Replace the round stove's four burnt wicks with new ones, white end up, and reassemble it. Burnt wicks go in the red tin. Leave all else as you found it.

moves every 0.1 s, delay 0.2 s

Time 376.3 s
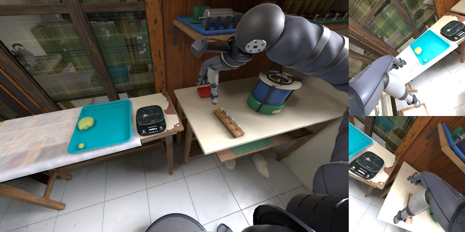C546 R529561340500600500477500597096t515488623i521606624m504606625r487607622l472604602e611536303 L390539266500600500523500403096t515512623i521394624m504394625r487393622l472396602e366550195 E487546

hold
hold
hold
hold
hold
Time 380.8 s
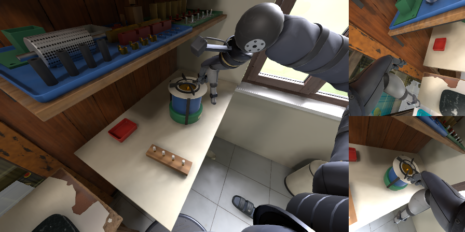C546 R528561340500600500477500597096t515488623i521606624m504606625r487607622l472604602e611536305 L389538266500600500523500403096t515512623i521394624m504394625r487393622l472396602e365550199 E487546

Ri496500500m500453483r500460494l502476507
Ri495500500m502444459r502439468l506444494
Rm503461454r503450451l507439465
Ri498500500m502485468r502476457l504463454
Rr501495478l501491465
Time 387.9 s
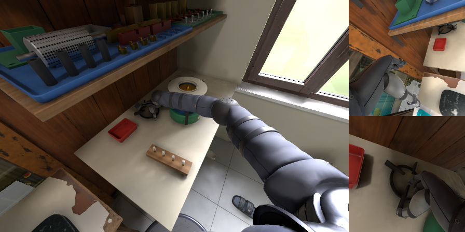C546 R467640390500600500452500588047t515504624i515587626m506545562r490542556l478542551e544573326 L389538266500600500523500403096t515512623i521394624m504394625r487393622l472396602e365550199 E487546

R501500500t500496500i500504500
Rt500494500i500508500m500499505r500500503l500498504
Ri500507500m500499506r500499504l500499503
Rm500500506r500498507l501498506
R500496500m500500506l501500503e500494502
R500488500m500500505r499500504l500500503
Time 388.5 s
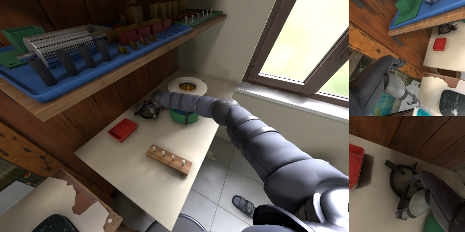C546 R467640390500600500452500588059t515496624i515597626m506544567r490542559l478541554e544573326 L389538266500600500523500403096t515512623i521394624m504394625r487393622l472396602e365550199 E487546

R502479499m500499504r500500502l500500502
R504471496r500500502
R508466490499500499500m500500501
R515462482498500499500r500500501l500500501
R521461476498500499500e535476503
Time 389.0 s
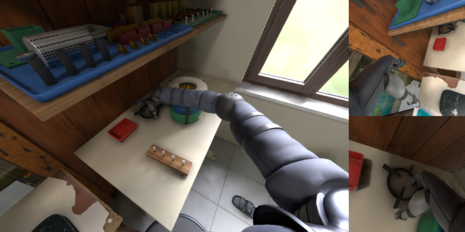C546 R467631389500600500452500588060t515496624i515597626m506543574r490540565l478540558e548567327 L389538266500600500523500403096t515512623i521394624m504394625r487393622l472396602e365550199 E487546

R525461473e537475501
R528462471l501499501
R530464471
R532464474
R534464479500500500500
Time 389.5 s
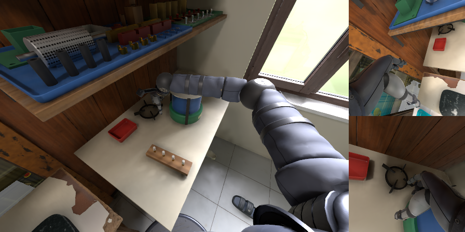C546 R481608375501600499453501588060t515496624i515597626m506544574r490540566l479539560e571554328 L389538266500600500523500403096t515512623i521394624m504394625r487393622l472396602e365550199 E487546

R535465487502501501500
R537469497502502501500e535484486
R539474507502503501500
R541480517500505501500
R543486524497508499500
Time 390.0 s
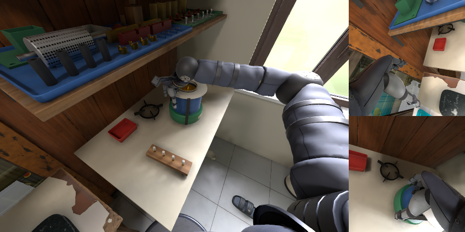C546 R500590368499600502455498589060t515496624i515597626m506544574r490540566l479539560e591546321 L389538266500600500523500403096t515512623i521394624m504394625r487393622l472396602e365550199 E487546

R543492527495510498500
R536497524494511497500
R525502516493510497500
R513503509494508498500e497494501
R505502503e498497501
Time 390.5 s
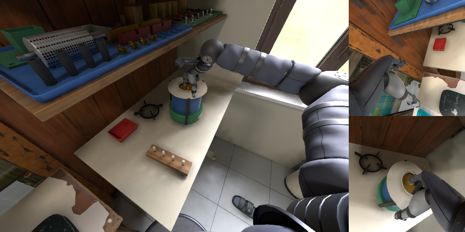C546 R520584379501600496469504595060t515496624i515597626m506544574r490540566l479539560e597545317 L389538266500600500523500403096t515512623i521394624m504394625r487393622l472396602e365550199 E487546

Re500500500
hold
hold
Ri500501500m500500501
Rt500499500i502503500m499500510
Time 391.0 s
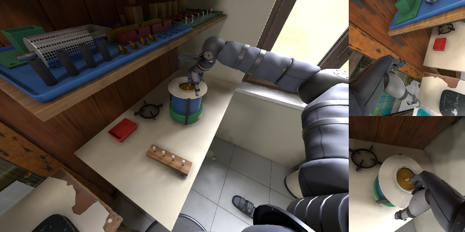C546 R524585381502600491475510596060t515496624i515597626m506544574r490540566l479539560e596544318 L389538266500600500523500403096t515512623i521394624m504394625r487393622l472396602e365550199 E487546

Rt500496500i505505500m498511532
R500500500t500493499i507507499m499540547
Rt500494499i506505499m500553539
Rt500496499m502545517
Rm502528502
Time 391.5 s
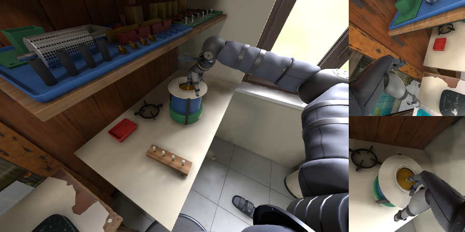C546 R524585381502600491475510596080t515490624i521604625m504566617r490540566l479539560e596544318 L389538266500600500523500403096t515512623i521394624m504394625r487393622l472396602e365550199 E487546

Rm501514499
hold
R500501500t500507501i500493501m500489500
R500504500t500512501i500488501
R500507500t500508501i500488500m500488500
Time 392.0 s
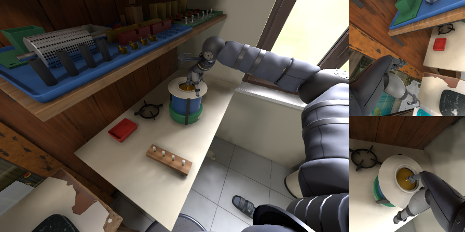C546 R524585381502600491475510596096t515489623i523603625m506603625r490540566l479539560e596544318 L389538266500600500523500403096t515512623i521394624m504394625r487393622l472396602e365550199 E487546

R500507500t500506500i500496500
R500506500m500499500
R500507500t500508501i500499501m500497500r500500499l500500499
R500507500t500502500i501500500m500499500r499500500l500500499
R501507500t500506501i500497500m500497500r500500499
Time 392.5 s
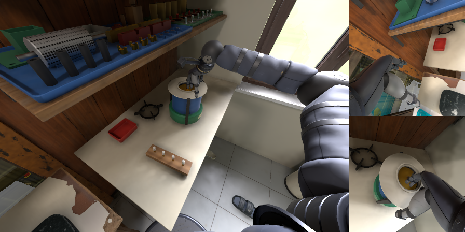C546 R524589381502600491475510596078t515500624i523594626m506592625r490540566l479539560e596545318 L389538266500600500523500403096t515512623i521394624m504394625r487393622l472396602e365550199 E487546

R501507500t500499500i500502500m500501500r500500501l500500501
R500507500i500499500
R500506500t500504499i500494499m500493500
R500506500t500509499i500491499m500488500
R500506500t500510500i500490500m500488500
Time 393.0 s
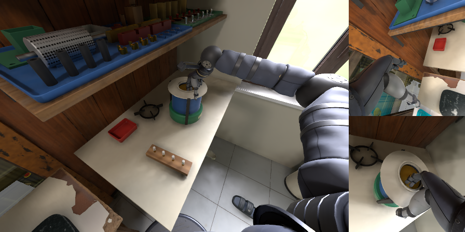C546 R524593381502600491475510596071t515504625i524590626m506589625r490540566l479539560e597547318 L389538266500600500523500403096t515512623i521394624m504394625r487393622l472396602e365550199 E487546

Rt500511500i500487500m500488500
Rt500499500i500488500m500502500
Rt500502500i500501500m500499499l500500499
Rt500509500i500502500m500498499r500500498l500500498
Rt501515499i499500500m500494499r500500497l501500497
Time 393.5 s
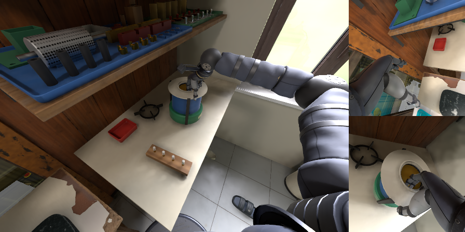C546 R524594381502600491475509596056t515509624i524579626m506580625r490540566l479539560e597548318 L389538266500600500523500403096t515512623i521394624m504394625r487393622l472396602e365550199 E487546

Rt501514499i500497500m500493499r500500497
R500498500t501514498i500494499m500491498r500500497l501501497
R500492500i500493499m500490498r500500497
R500485499r500500497l501500498
R499481495m499492499r500500497l500500498
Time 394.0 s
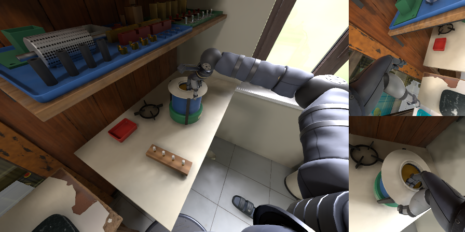C546 R524593381502599490475510596052t515513624i524581625m507579625r490540562l479540556e597548317 L389538266500600500523500403096t515512623i521394624m504394625r487393622l472396602e365550199 E487546

R496480486501500500500
R493481474i499493500m499497500r500501497l500500498e505490496
R489485463501501500500e506489495
R486488455t501511499i499492499m500499499l500501498e504490496
R483492450
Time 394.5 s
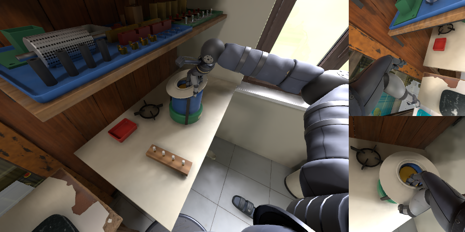C546 R521584370502600491476509597048t515515624i523582625m506574625r490541558l479540553e598543316 L389538266500600500523500403096t515512623i521394624m504394625r487393622l472396602e365550199 E487546

R481496449500501500500r499501499
R479499451
R476502453500501500500l500501499
R472507455499502500500r500501499e478493512
R469512459499502500500
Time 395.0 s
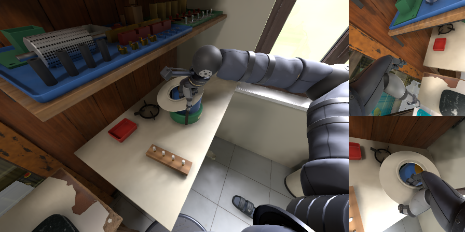C546 R511582346502600491478509597048t515515624i523581625m506574624r490542557l478541552e597541316 L389538266500600500523500403096t515512623i521394624m504394625r487393622l472396602e365550199 E487546

R466516467500502500500
R464520477500503500500
R464523488500503500500
R464525501500504501500
R465527513500504501500e463512508
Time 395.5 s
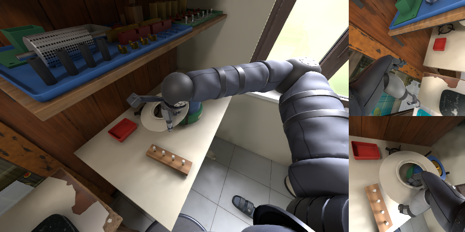C546 R493591328502600491482510598048t514515624i523581625m506574624r490542556l478542551e579540325 L389538266500600500523500403096t515512623i521394624m504394625r487393622l472396602e365550199 E487546

R467527523501504501500e466512505
R470526532501505501500e470514503
R473525538501505500500
R476522543501504500500
R480521545501504501500
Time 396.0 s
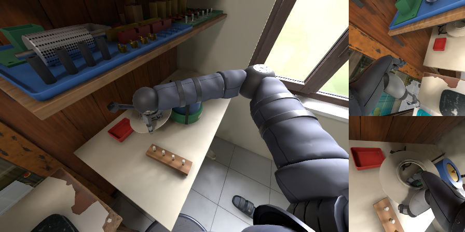C546 R473606341501599490492510599048t514515624i523581625m506574624r490542556l478542551e555548329 L389537266500600500523500403096t515512623i521394624m504394625r487393622l472396602e365550200 E487546

R482520546501505501500t503510499r500501500e477512499 Le500500499
R483520546501505501500e475512497
R484521546502505501500e471514496
R485524546502505500500e468516493
R487526544501505500500e466518490
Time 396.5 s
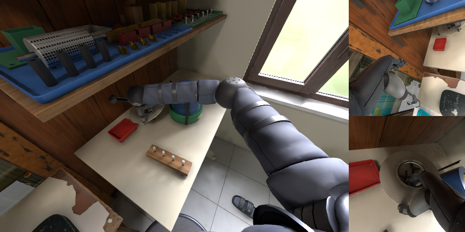C546 R462620366500599490501510599048t516515624i523581625m506574624r490543556l478542551e541557328 L389539266500600500524500403096t515512623i521394624m504394625r487393622l472396602e365551199 E487546

R488525540502505501500e465522487
R492525531502505501500e467524485
R497523518502504500500
R500518509502503500500
R501512504t500510499m500499500
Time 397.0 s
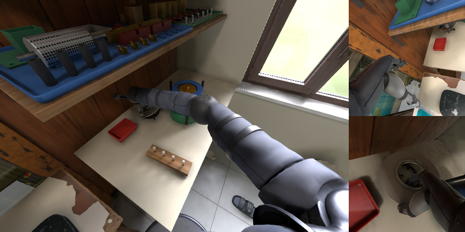C546 R457633383499599489509511599048t516515624i523581625m506574624r490543556l478542551e525566322 L389539266500600500524500403096t515512623i521394624m504394625r487393622l472396602e366550199 E487546

R501507502t500506500i500497500
R501504501t500501500i500501500m500499500
Rt500498500i500502500m500501500
R500500500t500496500i500504500m500502500
Rt500495500i500505500m500504500
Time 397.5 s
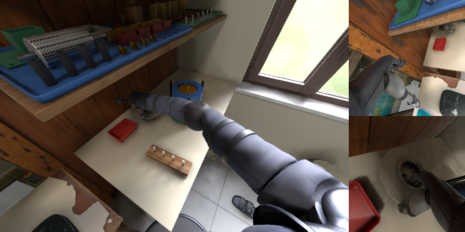C546 R457639385499600491511509599047t516515624i523580625m506575625r490543556l478542551e520571319 L389539266500600500523500403096t515512623i521394624m504394625r487393622l472396602e365550199 E487546

Rt500493500i500507500m500510500r500499502l500499501
Rt500493500m500513500r500498503l500499504
Rm500512500r500497505l501498506
Rm500509500r500499506
R501500501m500501500l500500502
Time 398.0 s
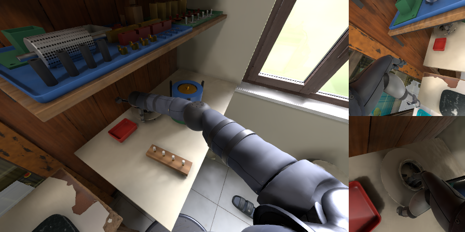C546 R457639385499600491511509599067t515506624i523588625m506589625r490541559l478540554e520571319 L389539266500600500523500403096t515512623i521394624m504394625r487393622l472396602e365550199 E487546

Rm500497500r500500504l500500502
R501499500r500500502
Rr500500502l501499503
Rr500500501
hold
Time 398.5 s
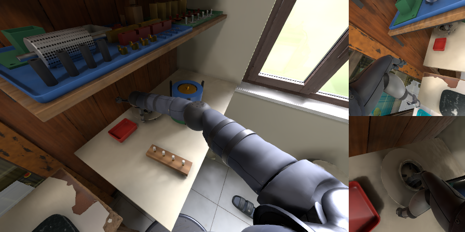C546 R457638385499600491511509599068t515505624i523588625m506589625r490541565l479539559e520571319 L389539266500600500523500403096t515512623i521394624m504394625r487393622l472396602e365550199 E487546

R500499500
R500492500
R500484499
R501476498499498500500
R503471497498494500500t500504500i500495500m500497500
R509470494497490500500t500513500i500486500m500488500
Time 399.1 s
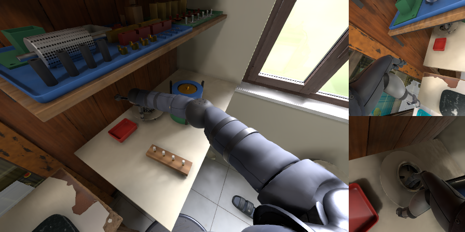C546 R457632385499600491510509599068t515505624i523588625m506589625r490540566l479539560e523567321 L389539266500600500523500403096t515512623i521394624m504394625r487393622l472396602e365550199 E487546

R516473488496486500500t500513500m500488500
R523478483496484500500t499512500i500488500m500488500e546485514
R528481481497482500500t500510500i500496500m500489500
R531482480498482500500t500507500i500497500m500495500
R533481482499482500500t500502500i500497500m500495500
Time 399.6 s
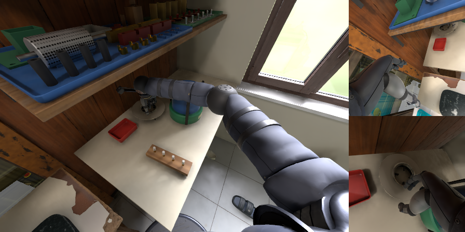C546 R467618377503599486484515598037t515521624i523572625m506573625r490540566l479539560e544560328 L389539266500600500523500403096t515512623i521394624m504394625r487393622l472396602e365550199 E487546

R534478485500481500500t500502500m500498500
R535475489501481501500t500501500i500501501m500499500
R536473494502482502500t500506499i500499500m500497499r500500499l500501499
R536471498503482502500t500501500i500501500m500499500r500499500l500501500
R537469505504483502500t500505499i500497499m500497499r500500499l500500499e541489489
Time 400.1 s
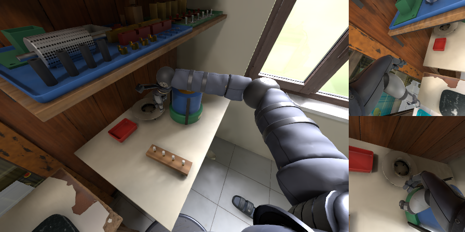C546 R486605370506599490451512586029t515526624i523571625m506568625r490540566l479539559e572555327 L389539266500600500523500403096t515512623i521394624m504394625r487393622l472396602e365550199 E487546

R537469512503483503500t500498500i500498500m500501500r500500501l500500501e536490489
R536471520502484503500e528493489 Le500499500
R535475529503485503500t500497501m500502501e519496491
R533480536502487502500
R530485540501489502500
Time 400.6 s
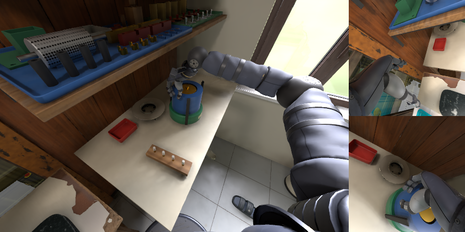C546 R504590377503600497428504569027t515526624i523568625m506568625r490540566l479539560e588551322 L389539266500600500523500403096t515512623i521394624m504394625r487393622l472396602e365550199 E487546

R525492539501490501500
R520499535502491501500
R513505525501493500500
R507508514501495500500
R503506506
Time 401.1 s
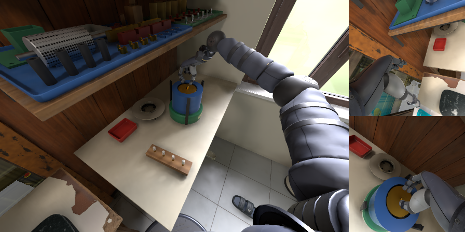C546 R518585398500600499416500554028t515525625i523568625m506569625r490540566l479539560e586551323 L389538266500600500523500403096t515512623i521394624m504394625r487393622l472396602e365550199 E487546

hold
hold
hold
R500508500
R500516500t500505500i500497500m500496500
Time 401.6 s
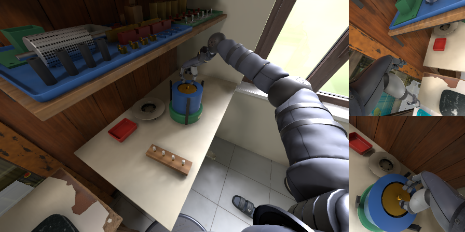C546 R519587400500600500414500551028t515525625i523568625m506569625r490540566l479539560e583552324 L389538266500600500523500403096t515512623i521394624m504394625r487393622l472396602e365550199 E487546

R500518500t500506500i500496500m500495500
R500515500t500506500i500496500m500495500
R500509500500499500500t500505500i500496500m500495500
R500503500t500505500i500496500m500495500
Rt500505500i500496500m500495500
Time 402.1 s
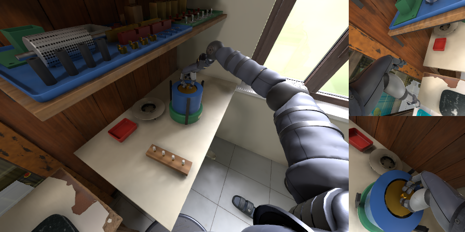C546 R519595400500600500414500551018t515531625i523564625m506563625r490540566l479539560e583556324 L389538266500600500523500403096t515512623i521394624m504394625r487393622l472396602e365550199 E487546

R500500500t500505500i500496500m500495500
Rt500500499m500495500
Rt500505498i500498499m500498499l500500499
Rt501514495i499495498m500496497r500500497l500500498
Rt502522493i499493497m499493496l501500497
R500499500t502522492i498491497m499492496r500500497
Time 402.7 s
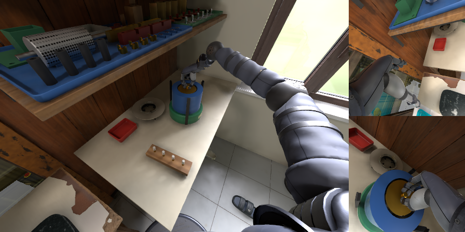C546 R519595400500600500414500551010t515534625i524560625m506557626r490540566l478539560e583556324 L389538266500600500523500403096t515512623i521394624m504394625r487393622l472396602e365550199 E487546

R500493500t502519493r500500497l501501497
R500486500i498488496r500500497e500491500
R501484499r500500497l500500498e501490500
R504485496r500500497l500500498e505491499
R511487488
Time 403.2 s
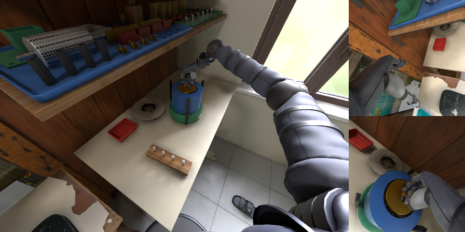C546 R519592400500600500414500551006t515538624i524561626m505556624r490540561l479540555e583554324 L389539266500600500524500403096t515512623i521394624m504394625r487393622l472396602e365551199 E487546

R519486480i497487495m500496498r500501497l500501498
R527486470500501500500
R530488461
R527494454499501500500r499501499l500501498
R521501452499502500500
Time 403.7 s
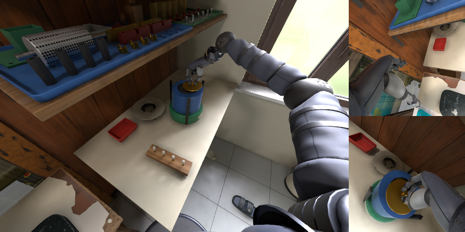C546 R529584389500600501414500551004t515538624i525561625m505554624r490541557l479541553e600552315 L389538266500600500523500403096t515512623i521394624m504394625r487393622l472396602e365550199 E487546

R515511456499502500500e534502470
R509520461499502500500r500501499e527503473
R505530468e520506478
R502539475
R500546483
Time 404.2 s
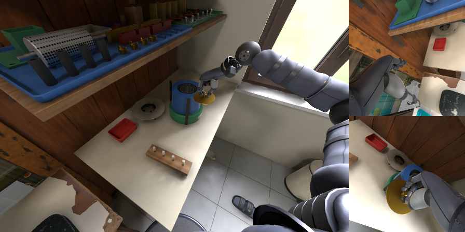C546 R538589366500600500416500554004t515538624i525561625m505554624r490542556l478542551e617554300 L389538266500600500523500403096t515512623i521394624m504394625r487393622l472396602e365550199 E487546

R498550490500499501500i497486495m501497499r500501500
R497553494
R498553497500499500500
R498552498e495512504
R498549499500499500500
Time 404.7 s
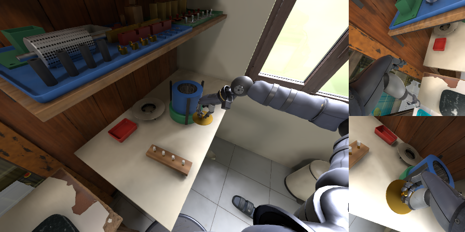C546 R537616359500600500416500554005t515538624i525561625m506554624r490543556l478542551e619562297 L389539266500600500524500403096t515512623i521394624m504394625r487393622l472396602e365550199 E487546

R499539500
R500528500500499500500
R500517500
R500510500t502513495i497489496m500498499
R500505500501500500500t501504499i499496499m500499500
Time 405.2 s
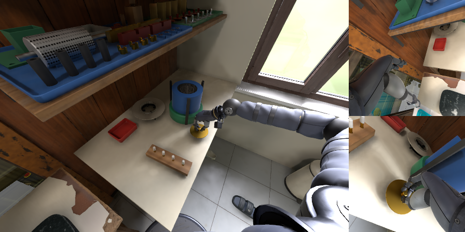C546 R537638358500600499415500552005t515538624i525561625m506554624r490543556l478542551e617568299 L389538266500600500523500403096t515512623i521394624m504394625r487393622l472396602e365550199 E487546

Rt500499500i500501500m500501500
R500501499t500498500i500502500m500502500
Rt500497500i500503500m500504500
R500500500t500496500i500504500m500505500
Rt500491500i500509500m500513501r500498503l500498504
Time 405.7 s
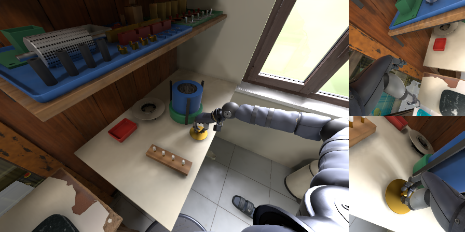C546 R537640358500600500415499552009t516536624i526563626m506556624r490543556l478542551e617568299 L389538266500600500523500403096t515512623i521394624m504394625r487393622l472396602e365550199 E487546

Ri499509499m500510501r500497504l500499503
Rt500494500i498505500r500498506l501498506
Ri498499500l500499503
R499500500i499496500l500500503
Rt500499500r500500502l500500502
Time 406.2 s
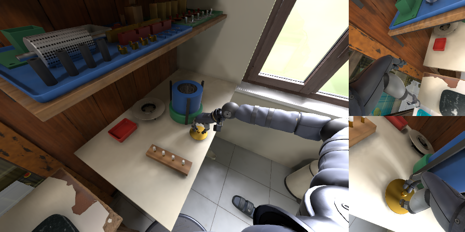C546 R537640358500600500415500552028t515527624i525572625m506568625r490540560l478540554e617568299 L389538266500600500523500403096t515512623i521394624m504394625r487393622l472396602e365550199 E487546

R500500500i500498500r500500502
Rr500500502
Rr500500502l501500501
R500496500
R500489500
R500478500t500494500i500506500m500506500l500500501
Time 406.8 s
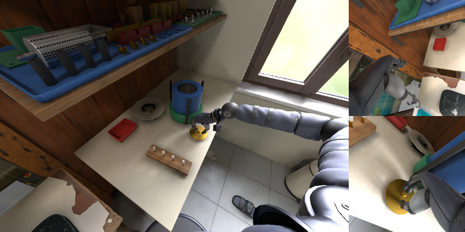C546 R536640358500600500415500552028t515526624i524568625m506568625r490540565l478539558e616568299 L389538266500600500523500403096t515512623i521394624m504394625r487393622l472396602e365550199 E487546

R501467500
R501458500500500501500m500505500
R502453501
R504450504501500502500
R505449508502500503500e505485496
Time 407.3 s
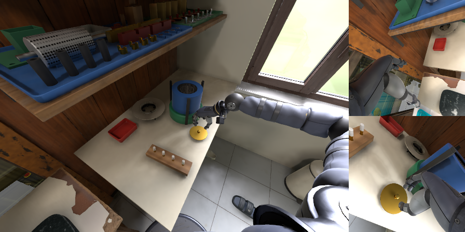C546 R537623358499600501415499552039t515520624i524574625m506574625r490540566l479539560e619562297 L389538266500600500523500403096t515512623i521394624m504394625r487393622l472396602e365550199 E487546

R505451515502500503500e501486501
R503455522502500504500e496489507
R500463529502499505500
R497471536502499504500
R495481540502499504500
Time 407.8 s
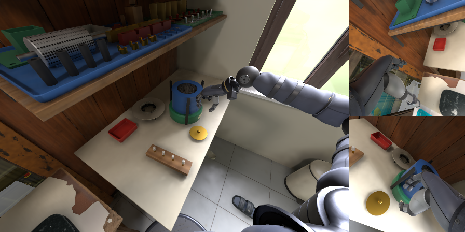C546 R539599365494600504415492552040t515520624i524574625m506574625r490540566l479539560e620556297 L389538266500600500523500403096t515512623i521394624m504394625r487393622l472396602e365550200 E487546

R493490543503500504500
R494498538502500503500
R495502527502500502500
R498503515
R500501505
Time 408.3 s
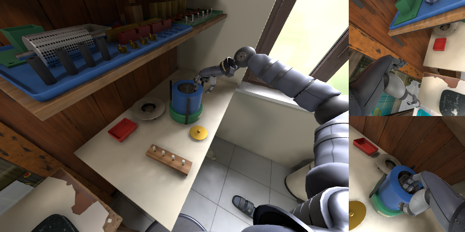C546 R536589386486599507415484550040t515520624i524574625m506574625r490540566l479539560e609557309 L389538266500600500523500403096t515512623i521394624m504394625r487393622l472396602e365550199 E487546

hold
hold
hold
R500506501
R500511500
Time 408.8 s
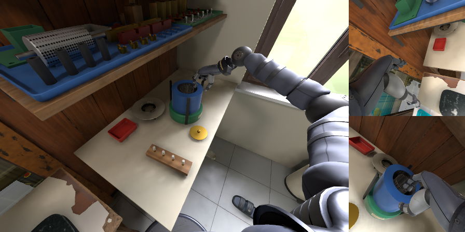C546 R535590390485599509415483550040t515520624i524574625m506574625r490540566l479539560e606558311 L389538266500600500523500403096t515512623i521394624m504394625r487393622l472396602e365550200 E487546

R500514500
R500515500t500504500i500496500m500496500
R499513500t500511500i500488500m500489500
R499511500t500504500i500498500m500498500l500500499
R500506500t500507499i499498499m500498499r500500498l500500498
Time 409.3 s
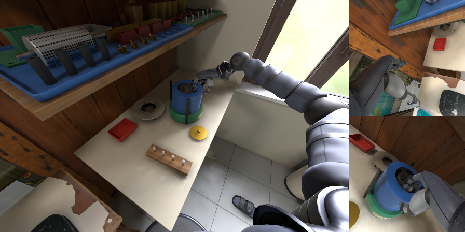C546 R535596391485599509415483550038t515520624i524573625m506573625r490540566l479539560e606560310 L389538266500600500523500403096t515512623i521394624m504394625r487393622l472396602e365550200 E487546

Rt501511497i499497498m500497498r500500497l501500497
R501500500r500500497
R500500500t501511497i500493499m500494498r500500497l501501497
Rr500500497
Rr500500497l500500498
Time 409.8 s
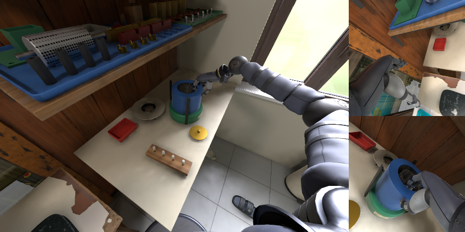C546 R535599391485599509415483550025t515528623i523569625m507568624r490540563l479539557e606561310 L389538266500600500523500403096t515512623i521394624m504394625r487393622l472396602e365550199 E487546

Rt501511498i499493499m499496499r500500497l500500498
Rl500500498
Rr500501497l500501498
hold
R500495500
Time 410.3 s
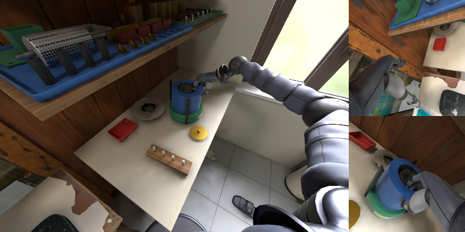C546 R535599391486599509415483550024t515528624i523568625m506567624r490540559l479540553e606561310 L389538266500600500523500403096t515512623i521394624m504394625r487393622l472396602e365550199 E487546

R500487500r499501499l500501499e501491500
R500477500
R500469499
R500464499t501511497r500502499l500500499
R500463500
